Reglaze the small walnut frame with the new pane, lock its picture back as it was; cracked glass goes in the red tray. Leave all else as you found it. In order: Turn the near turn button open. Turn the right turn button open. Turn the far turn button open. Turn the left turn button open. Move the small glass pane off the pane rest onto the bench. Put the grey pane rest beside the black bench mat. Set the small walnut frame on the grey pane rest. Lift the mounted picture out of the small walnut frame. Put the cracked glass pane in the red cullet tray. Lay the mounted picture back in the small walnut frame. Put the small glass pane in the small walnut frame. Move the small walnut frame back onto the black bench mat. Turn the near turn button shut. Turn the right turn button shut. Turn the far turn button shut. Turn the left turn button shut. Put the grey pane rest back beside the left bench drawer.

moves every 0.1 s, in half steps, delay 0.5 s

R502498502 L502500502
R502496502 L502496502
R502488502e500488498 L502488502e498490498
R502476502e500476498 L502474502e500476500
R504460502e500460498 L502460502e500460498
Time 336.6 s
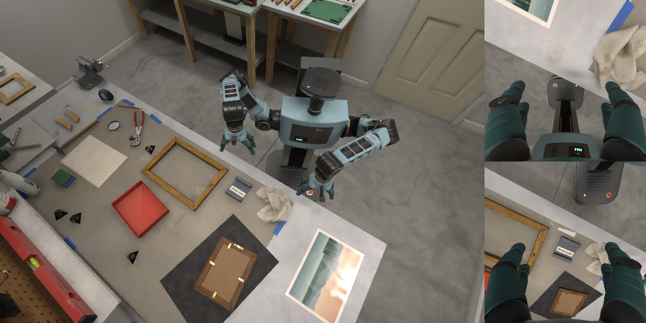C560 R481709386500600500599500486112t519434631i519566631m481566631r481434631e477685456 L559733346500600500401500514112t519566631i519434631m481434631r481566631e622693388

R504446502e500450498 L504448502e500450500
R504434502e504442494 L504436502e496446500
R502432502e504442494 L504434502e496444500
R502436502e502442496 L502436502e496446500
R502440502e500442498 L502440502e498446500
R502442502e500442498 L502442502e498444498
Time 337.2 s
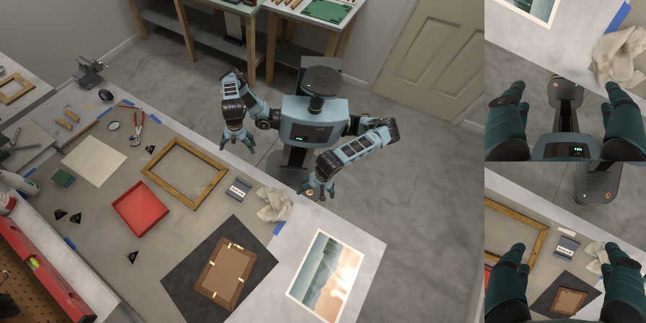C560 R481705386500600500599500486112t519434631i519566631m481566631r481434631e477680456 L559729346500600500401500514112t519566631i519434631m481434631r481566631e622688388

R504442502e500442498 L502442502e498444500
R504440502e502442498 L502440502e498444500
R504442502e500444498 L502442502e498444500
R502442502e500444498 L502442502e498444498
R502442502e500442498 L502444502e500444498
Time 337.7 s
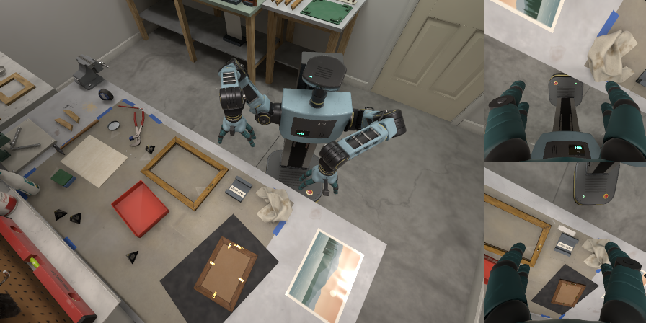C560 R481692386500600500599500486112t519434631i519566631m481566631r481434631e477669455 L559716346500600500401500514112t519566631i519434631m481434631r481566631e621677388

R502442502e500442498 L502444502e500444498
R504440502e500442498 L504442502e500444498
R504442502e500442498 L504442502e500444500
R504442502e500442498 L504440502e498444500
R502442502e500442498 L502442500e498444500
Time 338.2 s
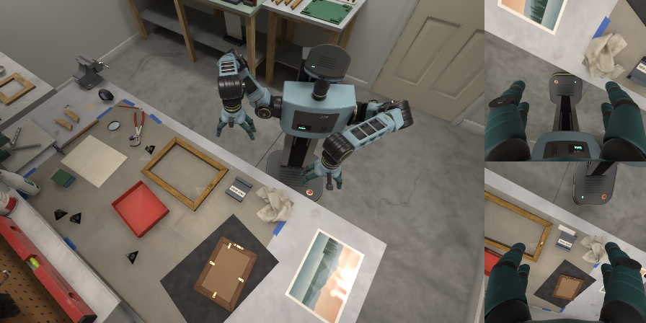C560 R481681386500600500599500486112t519434631i519566631m481566631r481434631e477657455 L559705346500600500401500514112t519566631i519434631m481434631r481566631e621666388

R502442502e500442498 L502442502e498444500
R502446502e498444498 L502446502e500444498
R504454502e496446502 L504456502e504446496
R504468502e496460502 L504468502e504460496
Le502476498
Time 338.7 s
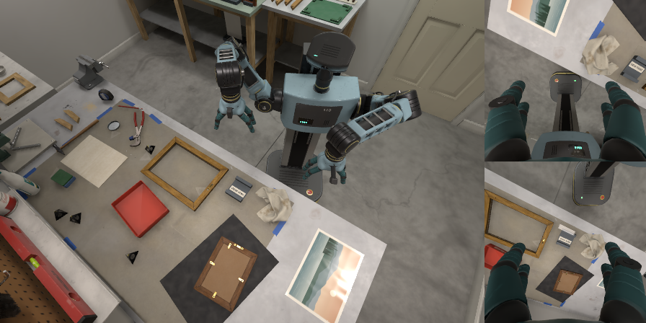C560 R481669386500600500599500486112t519434631i519566631m481566631r481434631e477646455 L559694346500600500401500514112t519566631i519434631m481434631r481566631e621654388

hold
hold
hold
hold
B501501498
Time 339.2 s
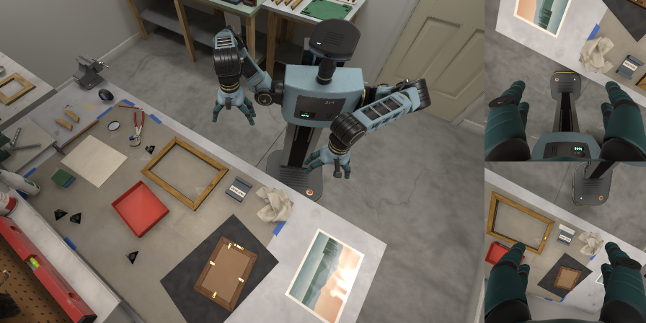C560 R481660386500600500599500486112t519434631i519566631m481566631r481434631e477636456 L559685346500600500401500514112t519566631i519434631m481434631r481566631e622645388

B508503490
B519507475
B530511459
B540514446
B548516436
B553518430
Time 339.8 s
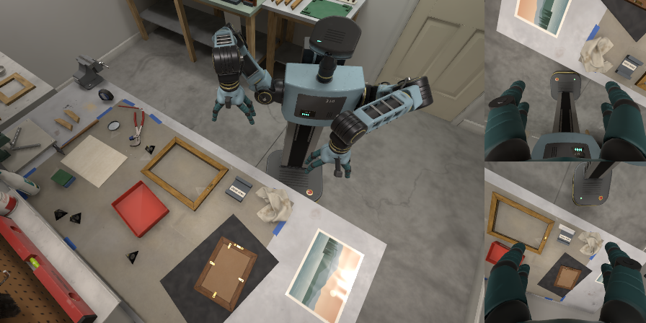C560 R481660386500600500599500485112t519434631i519566631m481566631r481434631e477636456 L559684346500600500401500515112t519566631i519434631m481434631r481566631e621644387

B555519427
B554518428
B550516433
B543514443
B534512455
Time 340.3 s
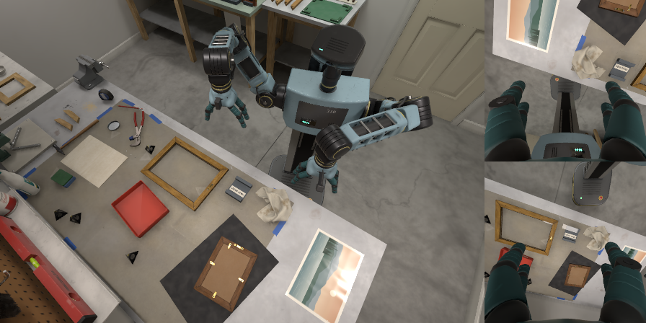C560 R473660384500600500595500468112t519434631i519566631m481566631r481434631e481636453 L542684330500600500405500532112t519566631i519434631m481434631r481566631e609644356

B522509469
B510504485
hold
hold
hold
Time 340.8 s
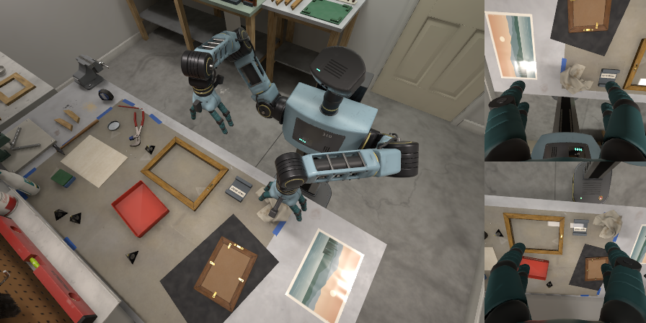C560 R460660382500600500584500446112t519434631i519566631m481566631r481434631e485636449 L515685314500600500416500554112t519566631i519434631m481434631r481566631e588644326

hold
hold
hold
hold
hold
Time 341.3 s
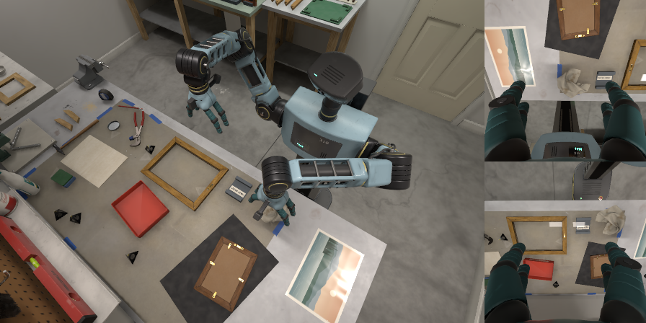C560 R459660384500600500582500443112t519434631i519566631m481566631r481434631e486636448 L511684313500600500418500557112t519566631i519434631m481434631r481566631e585644323

hold
hold
hold
hold
hold
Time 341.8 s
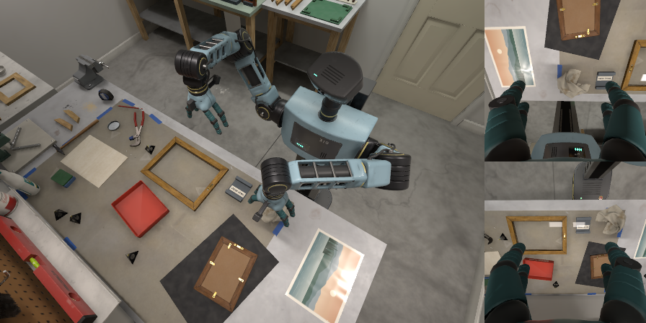C560 R458660383500600500582500443112t519434631i519566631m481566631r481434631e486636448 L510684313500600500418500557112t519566631i519434631m481434631r481566631e585644323

Lt500501500i500499500m500499500r500501500
Lt500507497i500493497m500493497r500507497
Lt500517491i500483491m500483491r500517491
Lt500523485i500476485m500476485r500524485
Lt500520485i500479484m500479484r500521484
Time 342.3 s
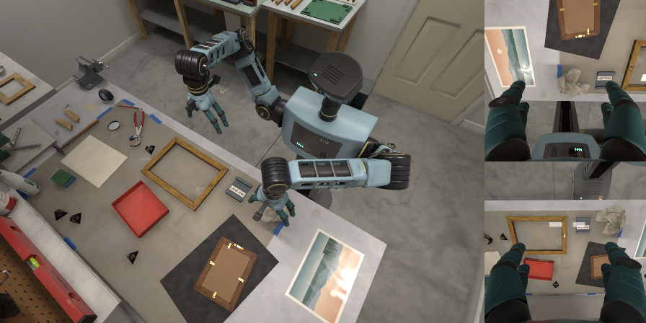C560 R458660383500600500582500443112t519434631i519566631m481566631r481434631e486636448 L510684312500600500418500557112t519566631i519434631m481434631r481566631e585644323

Lt500512490
Lr500506494
hold
Li500495496m500495496r500504497
L502500502i500495496m500495496
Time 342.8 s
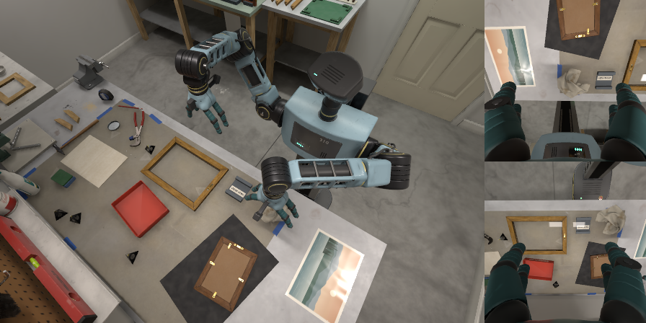C560 R458660383500600500582500443112t519434631i519566631m481566631r481434631e486636448 L510684312500600500418500557112t519586620i519415621m481415621r481585621e585644323

L496504508506496504500
L481512519515488513500
L460522538531478521500
L439528559549464530500
L418524581570446537500
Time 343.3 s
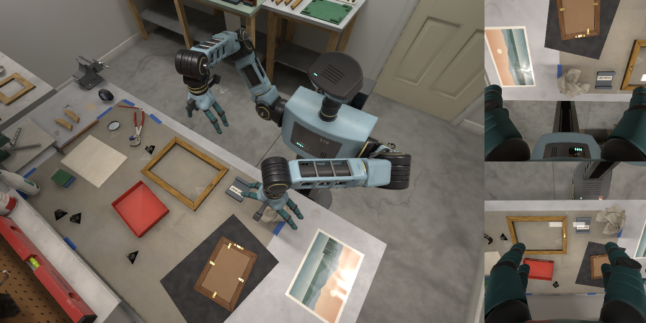C560 R458660383500600500582500443112t519434631i519566631m481566631r481434631e486636448 L510684313500600500418500557112t519594613i519407614m481407614r481594613e585644323

L404508598596428538500
L393480601623408533500
L390446589649392521500
L391412555676380504500e523588425
L398388502703374485500e529602423
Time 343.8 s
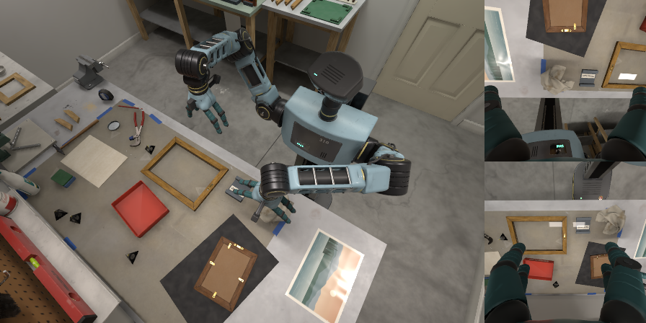C560 R458660383500600500582500443112t519434631i519566631m481566631r481434631e486636448 L501688321484597521411477540112t519594613i519407614m481407614r481595613e585648318

L411384434726376470500e537612426
L430406361742382459500e543618432
L455454294750388453500e549620440
L483520245748394453500
L518594227736396454500
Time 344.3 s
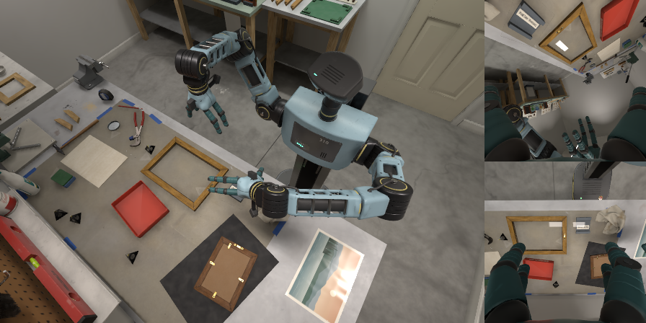C560 R458660384500600500582500443112t519434631i519566631m481566631r481434631e486636448 L478677338438544566422477442112t519594613i519407614m481407614r481595613e588661306

L554662236718398454500
L586712272696400451500
L614740323675406446500
L633744380653416443500e556582496
L641730432633428442500e550566500
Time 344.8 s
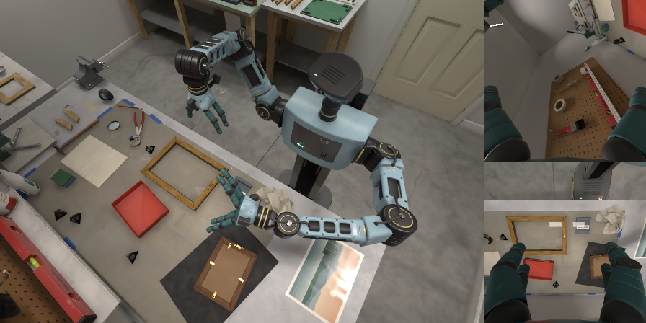C560 R458660383500600500582500443112t519434631i519566631m481566631r481434631e486636448 L467668299402489514485596475112t519594613i519407614m481407614r481595613e598682295

L637702474613440445500e546556504
L624666501592454450500e538544506
L603626517572464457500e528530505
L579586519551476468500e520522505
L549550516531486479500
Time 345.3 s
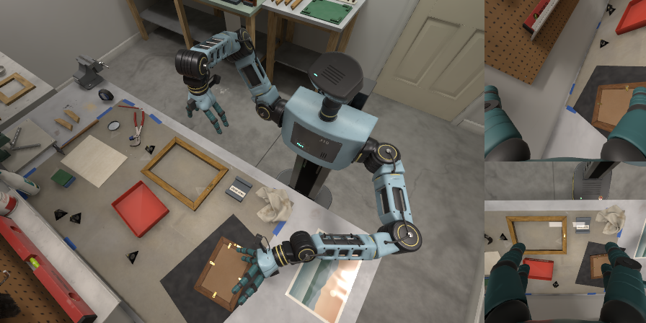C560 R458660383500600500582500443112t519434631i519566631m481566631r481434631e486636448 L488713263415540466497560580112t519594613i519407614m481407614r481595613e610701292

L528524509
hold
L506504504502498496500
L502500502
hold
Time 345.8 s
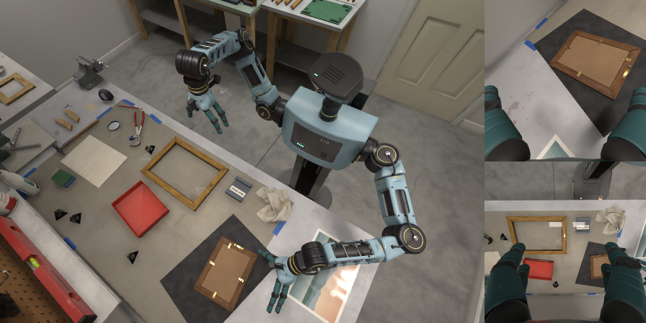C560 R459660383500600500582500443112t519434631i519566631m481566631r481434631e486636448 L508738265437574477486518597112t519594613i519407614m481407614r481595613e617707293

hold
Rt500496498i500504498m500504498r500496498
Rt500488494i500513494m500513494r500487494
Rt500479487i500522487m500522487r500478487
Rt500477485i500524484m500524484r500476484
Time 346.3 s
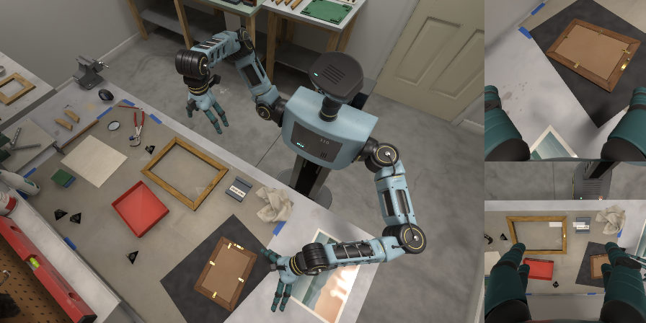C560 R458660383500600500582500443112t519434631i519566631m481566631r481434631e486636448 L509740265440577478485516597112t519594613i519407614m481407614r481595613e617707293

Rt500484488i500517487m500517487r500483487
hold
hold
Rt500499499
hold
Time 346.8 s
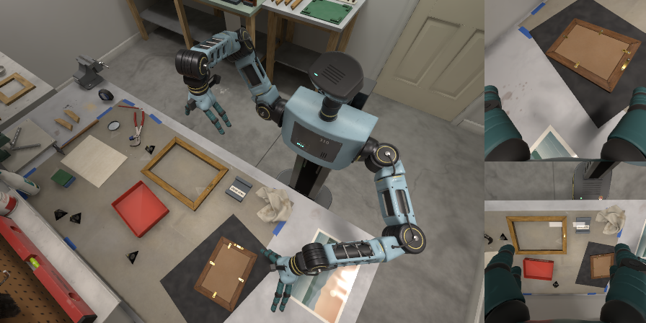C560 R458660383500600500582500443112t519413619i519585621m481585621r481415621e486636448 L509740265440577478485516597112t519594613i519407614m481407614r481595613e617707293

R502500500498500500500
R498502498494500496500
R492508494484500489500
R486512489475500483500
R481516481463500476500e471530527
R473518475451500470500e463540532
R468516465438502461500e454552540
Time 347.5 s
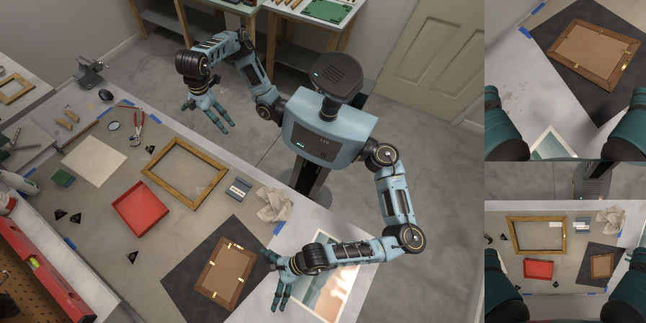C560 R458660383500600500582500443112t519406613i519594613m481594613r481406613e485636448 L509740265440577478485516597112t519594613i519407614m481407614r481595613e617707293

R462514458428506455500e446568546
R452508450418510446500e438582545
R440502445411516440500e434600547
R427498441403524432500e430616543
R411496440399532424500e430634537
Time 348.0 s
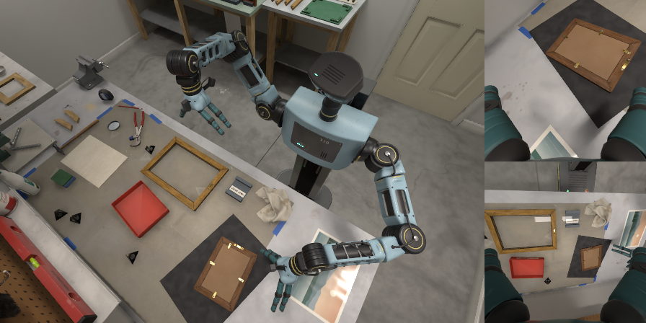C560 R455663379515597478580476446112t519406613i519594613m481594613r481406613e479642454 L509740265440577478485516597112t519594613i519407614m481407614r481595613e617707293

R391500439400540414500e433648523
R371514438404548402500e438666509
R355540434415554390500
R347578423427556379500
R354626404444556369500e464690446
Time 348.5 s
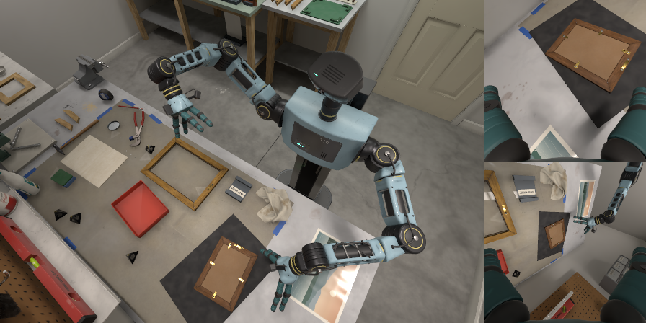C560 R445663367542557429555422470112t519406613i519594613m481594613r481406613e466662462 L509740265440577478485516597112t519594613i519407614m481407614r481595613e617707293

R379676375462550360500e479688423
R429726339484540353500e494678400
R503758304506524354500e511672378
R565706297511510388500e522644369
R592586318504504448500e522602367
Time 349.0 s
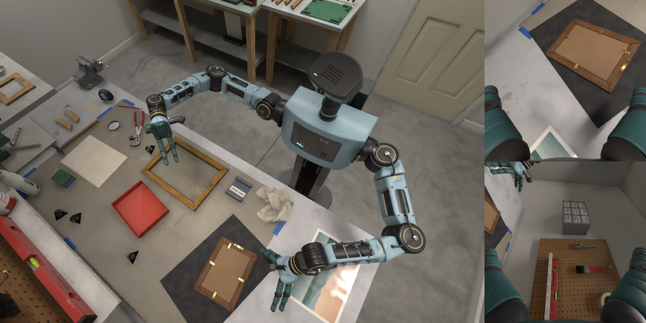C560 R418668354524478405487403519112t519406613i519594613m481594613r481406613e455696460 L509740265440577478485516597112t519594613i519407614m481407614r481595613e617707293

R597464348494506504500e516560369
R592398372491508534500e512530372
R583448384517500527500e505506396
R581556395558482503500e499490430
R592652420593464482500e492478462
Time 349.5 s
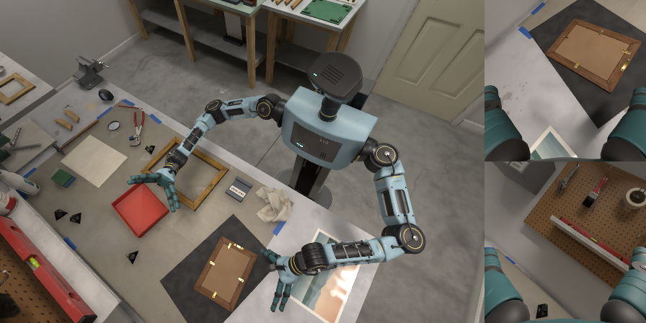C560 R408709321476471407422449536112t519406613i519594613m481594613r481406613e456727438 L509740265440577478485516597112t519594613i519407614m481407614r481595613e617707293

R614696457607448473500e487474479
R638696500607436473500
R652674539599426474500
R657642567589420476500e489474487
R650608589577420475500e491476488
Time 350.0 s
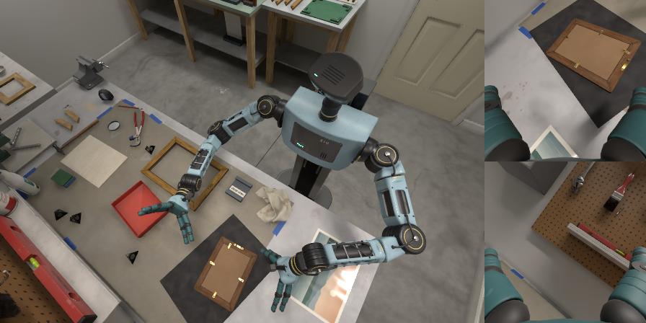C560 R424706295480481404426439528112t519406613i519594613m481594613r481406613e457730420 L509740265440577478485516597112t519594613i519407614m481407614r481595613e617707293

R587558574565444481500e491472474
R496510538552482492500e496472454
R424474505544516502500e499470438
R392458489538536508500e503470434
R396456489532542507500e503470442
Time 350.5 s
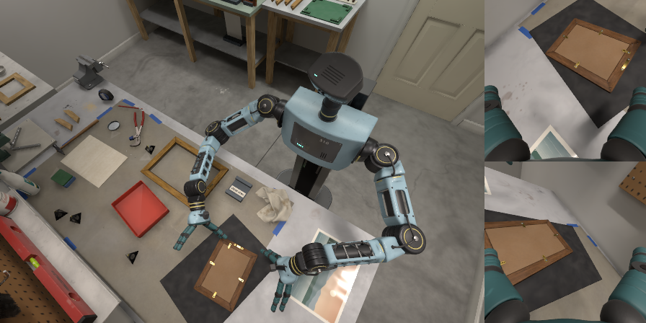C560 R453743297524545414421458455112t519406613i519594613m481594613r481406613e455725419 L509740265440577478485516597112t519594613i519407614m481407614r481595613e617707293

R412460494526540505500e504472452
R432468499518534505500e504480464
R452476502512524503500
R472486503
R486492503504508502500
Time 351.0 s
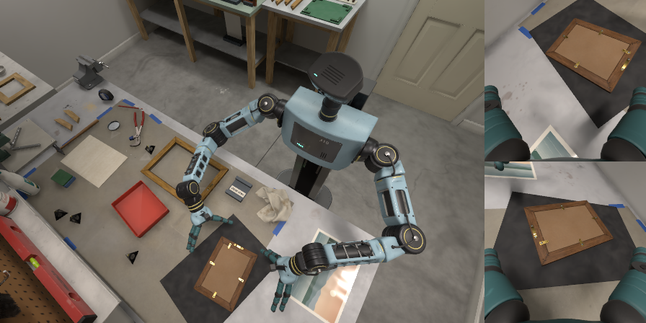C560 R449745302532569435422480441112t519406613i519594613m481594613r481406613e455720409 L509740265440577478485516597112t519594613i519407614m481407614r481595613e617707293

hold
R500498502
hold
hold
hold
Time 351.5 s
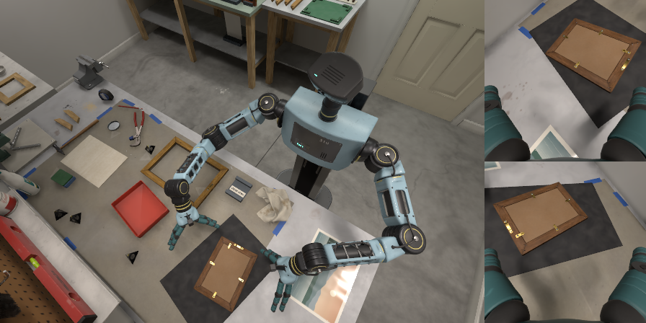C560 R437740302519576438412485454112t519406613i519594613m481594613r481406613e455717405 L509740265440577478485516597112t519594613i519407614m481407614r481595613e617707293

hold
R502498504
hold
hold
R504498502
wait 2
R502498502
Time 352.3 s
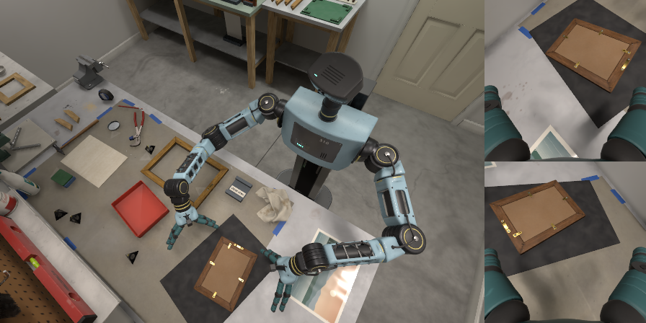C560 R437740302518577438412484455112t519406613i519594613m481594613r481406613e455717405 L509740265440577478485516597112t519594613i519407614m481407614r481595613e617707293

R502500500t500508506i500492506m500492506r500508506 L500500502t500492506i500508506m500508506r500492506
R504506494t500513509i500487509m500487509r500513509 L494506502t500487509i500513509m500513509r500486509
R507514484t500513508i500487508m500487508r500513508 L486512499t500487508i500513508m500513508r500488507
R507520478t500512507i500488507m500488507r500512507 L476522497t500489507i500511507m500512507r500489507
R509524476t500510506i500490506m500490506r500510506 L468528495500500502500t500490506i500510506m500510506r500489507
R507524476t500512508i500487508m500487508r500513508 L468526495t500487508i500513508m500513508r500489507
R509520480t500506504i500493504m500493504r500507504 L474520497t500496503i500505503m500504503r500495503
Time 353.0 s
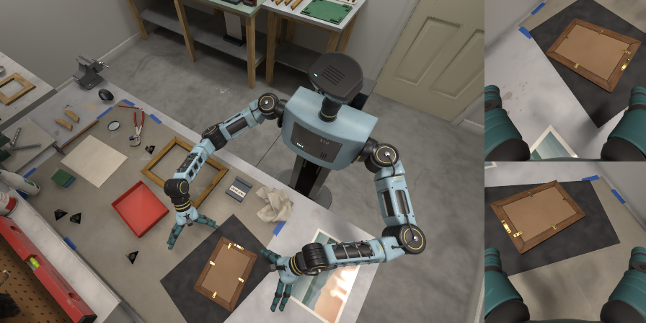C560 R437740302518577438412484455112t519413619i519588618m481588618r481412618e455717405 L509740265440577478485516597112t519587619i519413618m481413618r481588618e616707293

R507514486t500508504i500486506m500486506r500514506 L484512499t500491504i500515506m500514506r500485506
R504506492t500504502i500496503m500496503r500504503 Lt500496502i500505503m500505503r500495503
Ri500498502m500498502r500502502 Lr500497502
Ri500501500m500501500r500499500 L502502500r500500501
hold
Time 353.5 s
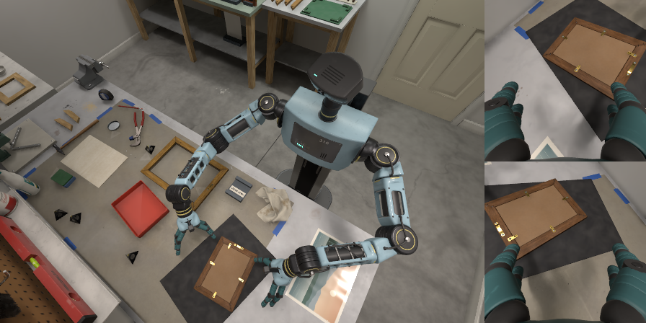C560 R438745297518577438412485455112t519430629i519571628m481571628r481429628e457718401 L503745264439576478485516598112t519570629i519429628m481429628r481572628e611710293

L502500500
hold
hold
hold
L502498502
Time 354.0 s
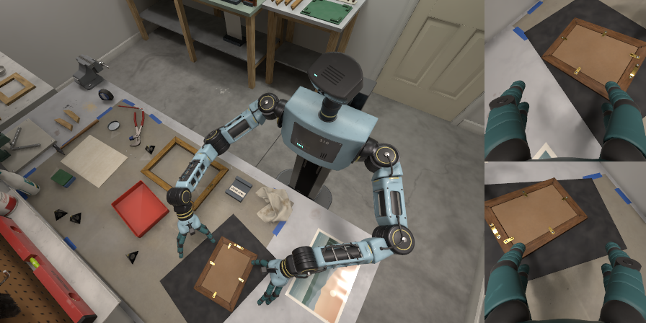C560 R439746296518577438412484455112t519434631i519566631m481566631r481434631e458718400 L502746264439576478485516598112t519566631i519434631m481434631r481566631e610710294

L504496504
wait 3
R504502502 L500502502
R508516498 L498516504
R514534497 L494536506
R522552491 L488554509
R528560489 L481562511
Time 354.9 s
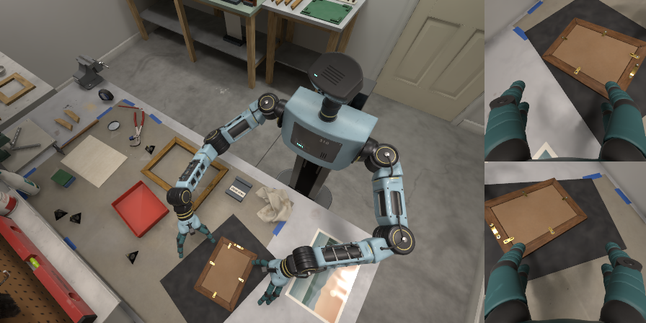C560 R439746296518577438412484455112t519434631i519566631m481566631r481434631e458718400 L502745264439576478484516598112t519566631i519434631m481434631r481566631e610710294

R530550489 L477550515500502500500
R528532491 L479530515
R526514501500496500500 L483512523502508496500
R525506513502490500500 L485504531504516494500r500501499e478494501
R529508525506482498500r500496499 L482506543506528492500r500505498e472492501
